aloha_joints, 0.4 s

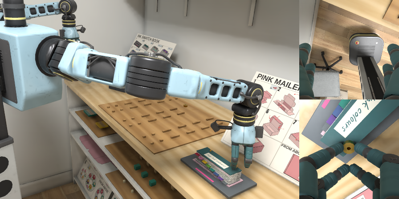R joints 56 97 -72 76 95 -73 -44, 340 -665 66, 3 -7 -100, 92 38 0, 14, tips 19 -15 130, 19 15 131, -19 7 128, -19 -6 127. L joints 109 59 -91 114 -75 100 -33, 416 222 237, 0 0 -100, 0 -100 0, 112, tips 19 66 131, 19 -66 131, -19 -66 131, -19 66 131. Torso joints 659. Base. Camera -401 -877 538, 74 56 -36, 62 -79 4
[1.898, 1.033, -1.589, 1.998, -1.306, 1.739, -0.584, 1.00, 0.019, 0.066, 0.131, 0.019, -0.066, 0.131, -0.019, -0.066, 0.131, -0.019, 0.066, 0.131, 0.972, 1.697, -1.255, 1.319, 1.652, -1.267, -0.760, 0.13, 0.019, -0.015, 0.130, 0.019, 0.015, 0.131, -0.019, 0.007, 0.128, -0.019, -0.006, 0.127, 0.659, 0.000, 0.000, 0.000]

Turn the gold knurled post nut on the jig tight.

[1.898, 1.034, -1.589, 1.998, -1.307, 1.739, -0.584, 1.00, 0.019, 0.066, 0.131, 0.019, -0.066, 0.131, -0.019, -0.066, 0.131, -0.019, 0.066, 0.131, 0.962, 1.704, -1.250, 1.332, 1.639, -1.272, -0.522, 0.00, 0.019, -0.006, 0.127, 0.019, 0.000, 0.125, -0.019, 0.003, 0.126, -0.019, -0.001, 0.125, 0.659, 0.000, 0.000, 0.000]
